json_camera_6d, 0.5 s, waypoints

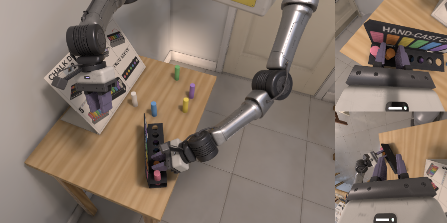R -179 -14 680, 10 92 37, -91 -6 40, 26. L -34 173 848, -83 38 41, -8 -80 60, 26. Base. Camera 867, 0 -60 -80
{"right": {"position": [-0.179, -0.014, 0.680], "rotation": [-0.393, 0.381, -0.837, -0.914, -0.065, 0.400], "gripper": 0.026}, "left": {"position": [-0.034, 0.173, 0.848], "rotation": [-0.554, -0.463, -0.691, -0.076, -0.799, 0.596], "gripper": 0.026}, "base": [0.000, 0.000, 0.000]}

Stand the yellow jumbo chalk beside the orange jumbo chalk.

{"right": {"position": [-0.179, -0.014, 0.680], "rotation": [-0.393, 0.381, -0.837, -0.914, -0.065, 0.400], "gripper": 0.026}, "left": {"position": [-0.014, 0.148, 0.840], "rotation": [-0.554, -0.472, -0.685, -0.058, -0.800, 0.598], "gripper": 0.034}, "base": [0.000, 0.000, 0.000]}
